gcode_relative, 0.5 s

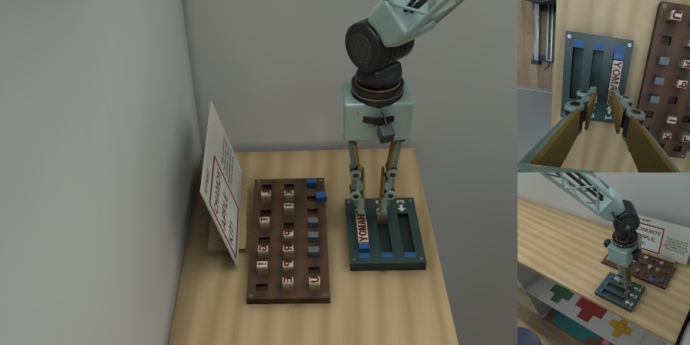R 644 528 958, 0 0 -100, 0 100 0, 29. Base. Camera -441 648 1850, 80 7 -60, 4 -100 -6

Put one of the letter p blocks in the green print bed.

G91 G1 X-33.6 Y105.9 Z0.8
